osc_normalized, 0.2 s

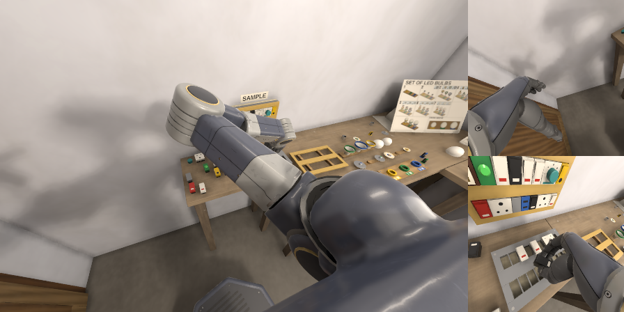R 451 -459 92, 24 20 -95, 38 -92 -10, 17, tips 15 30 124, 24 63 125, 6 62 125, -10 42 56, -22 42 51. L 390 322 314, 0 0 -100, -100 0 0, 96, tips 15 12 123, 21 -106 124, 4 -106 125, -13 -107 122, -28 -104 102. Base. Head -35 45. Camera 100 -45 586, 58 -40 -70, -57 -82 0

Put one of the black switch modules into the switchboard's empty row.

[-0.055, -0.074, 0.007, 0.008, -0.010, -0.334, 0.95, 0.000, 0.000, 0.000, 0.000, 0.000, 0.000, 0.000, 0.000, 0.000, 0.000, 0.000, 0.000, 0.000, 0.000, 0.000, 0.000, 0.000, 0.000, 0.000, 0.000, 0.000, -1.00, 0.000, 0.000, 0.000, 0.000, 0.000, 0.000, 0.000, 0.000, 0.000, 0.000, 0.000, 0.000, 0.000, 0.000, 0.000, 0.000, 0.000, 0.000, 0.000, 0.000]
